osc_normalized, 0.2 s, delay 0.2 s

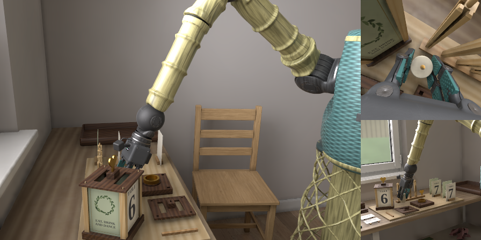R 797 -521 823, 40 -16 -90, -37 -93 0, 39. Base. Camera 1324 176 1275, -73 -63 -26, -66 75 3

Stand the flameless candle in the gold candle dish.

[-0.115, -0.007, 0.058, 0.000, -0.001, -0.011, 0.44, 0.000, 0.000, 0.000]
